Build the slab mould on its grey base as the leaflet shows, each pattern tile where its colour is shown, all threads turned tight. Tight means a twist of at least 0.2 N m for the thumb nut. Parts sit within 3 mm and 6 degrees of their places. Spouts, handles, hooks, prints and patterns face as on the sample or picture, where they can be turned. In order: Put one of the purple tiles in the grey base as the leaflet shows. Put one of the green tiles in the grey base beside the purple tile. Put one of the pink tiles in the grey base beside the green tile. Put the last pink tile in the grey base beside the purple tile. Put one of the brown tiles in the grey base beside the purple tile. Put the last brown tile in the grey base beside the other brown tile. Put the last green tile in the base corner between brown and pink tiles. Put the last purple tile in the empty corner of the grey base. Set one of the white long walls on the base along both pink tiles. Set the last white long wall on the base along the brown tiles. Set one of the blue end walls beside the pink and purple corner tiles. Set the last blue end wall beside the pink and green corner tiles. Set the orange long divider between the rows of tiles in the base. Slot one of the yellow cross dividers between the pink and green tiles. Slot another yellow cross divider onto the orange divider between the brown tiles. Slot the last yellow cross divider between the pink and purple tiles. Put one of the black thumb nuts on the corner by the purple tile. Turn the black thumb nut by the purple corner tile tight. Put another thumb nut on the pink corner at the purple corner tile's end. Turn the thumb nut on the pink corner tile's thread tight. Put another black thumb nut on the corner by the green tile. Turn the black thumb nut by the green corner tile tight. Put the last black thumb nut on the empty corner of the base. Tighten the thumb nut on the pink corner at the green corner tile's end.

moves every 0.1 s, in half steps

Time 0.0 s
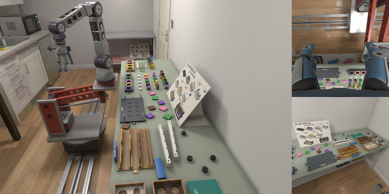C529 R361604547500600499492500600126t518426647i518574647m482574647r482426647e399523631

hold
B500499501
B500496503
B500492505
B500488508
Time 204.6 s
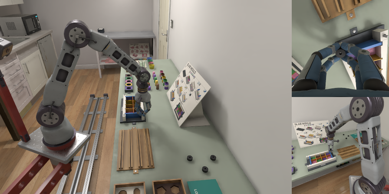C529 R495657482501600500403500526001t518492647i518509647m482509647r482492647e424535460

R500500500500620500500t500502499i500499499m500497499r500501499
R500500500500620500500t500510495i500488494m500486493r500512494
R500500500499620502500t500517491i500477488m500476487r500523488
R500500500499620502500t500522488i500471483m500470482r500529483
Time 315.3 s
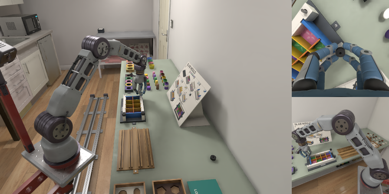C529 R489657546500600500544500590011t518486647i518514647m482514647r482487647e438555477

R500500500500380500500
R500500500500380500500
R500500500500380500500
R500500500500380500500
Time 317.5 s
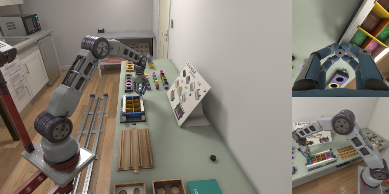C529 R489657546501600501415501447004t518490647i518510647m482509647r482491647e437555477

R500500500500614500500t500505500i500495500m500495500r500503500
R500500500500620500500t500502499i500499499m500497499r500501499
R500500500500620500500t500510495i500487494m500486493r500513494
R500500500500620500500t500518491i500477487m500475486r500524487
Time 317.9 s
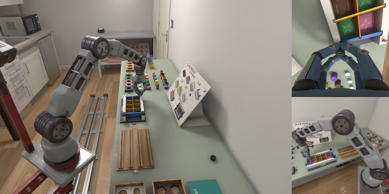C529 R489657546501600500403501525000t518493647i518506646m482507647r482494646e437555477

R500500500500620500500t500521488i500472483m500470481r500529482
R500498500502620501500t500520489m500474484r500526484
R500498500502620501500i500475485
R500498500500620500500
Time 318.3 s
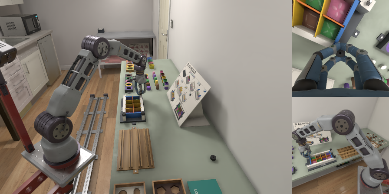C529 R489657546501600501454499589000t519496645i518503645m482504645r482497645e438555477

R500498500499620502500
R498498499500620500500
R498498499500620500500
R498498499500620500500m500473483
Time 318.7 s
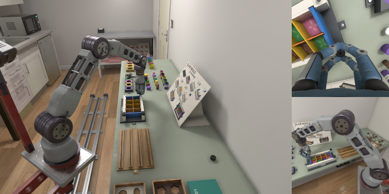C529 R489657546501600500535499594000t519496645i518503645m482504646r482497645e438555477

R500498500502620501500
R500498500500620500500
R498498499500620500500
R498498499500620500500
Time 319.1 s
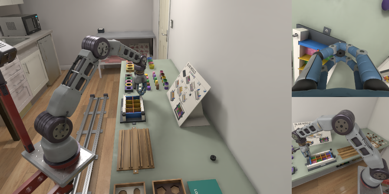C529 R489657546500600500593499537000t519496645i518503645m482504646r482497645e438555477

R500498500502620501500
R500498500500620500500
R500498500500620500500
R500498500500620500500
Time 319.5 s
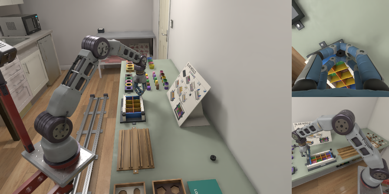C529 R489657546501600501594500466000t519496645i518503645m482505646r482498645e438555477

R500498500500620500500
R500498500500620500500
R499498502500620500500
R499498502500620500500
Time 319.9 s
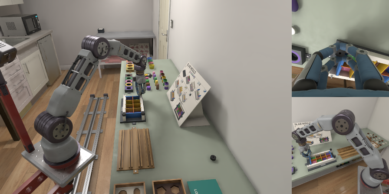C529 R489657546501600501529500404000t519495646i518502645m482507647r482499644e438555477

R499498502500620500500
R498498499500614500500m500469481r500522486
R498498499500576500500
hold
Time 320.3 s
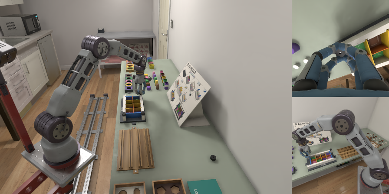C529 R489657546501600500458501409000t519493647i518501644m482509648r482502643e437555477

Rt499522488
hold
hold
R501498503500496500500t499520489i500481488m500470482r500517489
R501498503500486500500t499506495i500497496m500486491r500501497
